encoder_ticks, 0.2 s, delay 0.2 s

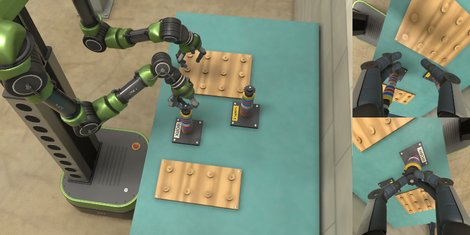R joints -35 8 110 -34 -88 -134, 499 -15 216, 6 -2 -100, -94 33 -7, 13, tips 0 -16 144, 12 14 145, -12 15 145. L joints -6 -3 120 -20 -82 -152, 486 213 198, 1 0 -100, 91 42 1, 40, tips 0 29 146, 12 -28 147, -12 -28 146. Torso joints 765. Base. Camera 673 -815 1604, -13 47 -87, 99 16 -6
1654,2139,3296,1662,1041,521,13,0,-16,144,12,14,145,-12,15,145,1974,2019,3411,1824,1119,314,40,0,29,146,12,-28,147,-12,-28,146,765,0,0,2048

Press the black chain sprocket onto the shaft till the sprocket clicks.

1654,2132,3267,1660,1068,538,0,0,17,124,12,-12,132,-12,-12,131,1975,2024,3406,1825,1117,312,40,0,29,146,12,-28,147,-12,-28,146,763,0,0,2048
